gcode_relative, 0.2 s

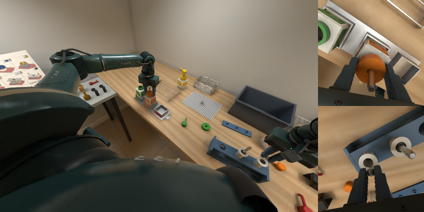R 429 -218 128, 0 0 -100, 24 97 0, 13. L 495 378 112, 1 -1 -100, 15 -99 1, 46. Base. Camera 95 44 540, 57 38 -73, 55 -83 0

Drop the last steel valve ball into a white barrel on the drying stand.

T1 G91 G1 X-6.3 Y-0.8 Z1.5 A0.0 B0.0 C0.0 S11.2
T2 G91 G1 X0.0 Y0.0 Z0.0 A0.0 B0.1 C-23.7 S41.3
